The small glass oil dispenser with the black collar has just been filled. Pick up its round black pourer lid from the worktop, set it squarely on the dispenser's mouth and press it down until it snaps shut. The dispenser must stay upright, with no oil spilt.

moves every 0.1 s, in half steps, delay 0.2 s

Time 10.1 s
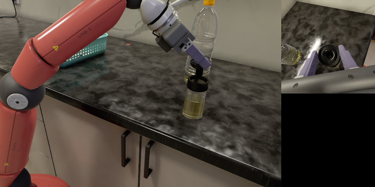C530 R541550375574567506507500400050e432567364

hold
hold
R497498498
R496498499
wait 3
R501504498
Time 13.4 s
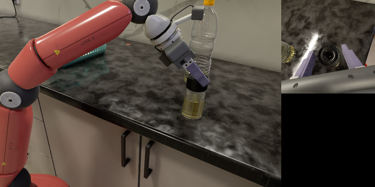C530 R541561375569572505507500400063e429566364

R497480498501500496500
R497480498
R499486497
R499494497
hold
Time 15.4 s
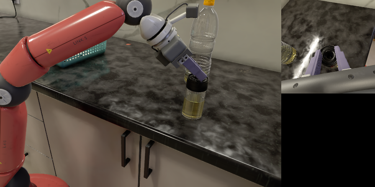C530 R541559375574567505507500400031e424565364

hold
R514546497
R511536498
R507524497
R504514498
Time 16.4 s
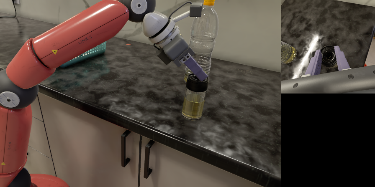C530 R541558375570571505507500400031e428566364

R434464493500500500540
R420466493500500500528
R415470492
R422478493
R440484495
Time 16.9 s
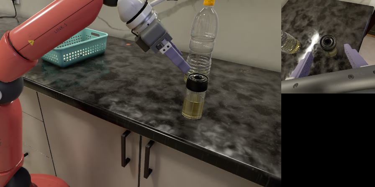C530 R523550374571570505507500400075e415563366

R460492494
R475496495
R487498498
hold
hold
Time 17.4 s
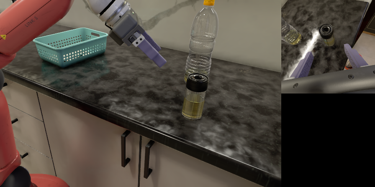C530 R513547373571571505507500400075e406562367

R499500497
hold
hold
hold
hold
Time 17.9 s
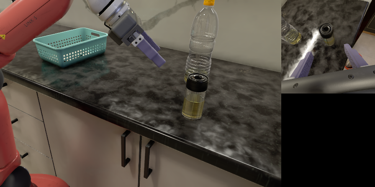C530 R513547373571571505507500400075e406562367

hold
hold
hold
hold
hold
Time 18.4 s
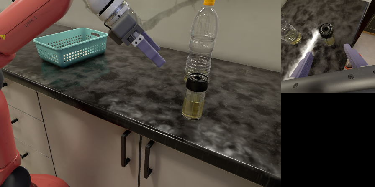C530 R513547373571571505507500400075e406562367

done
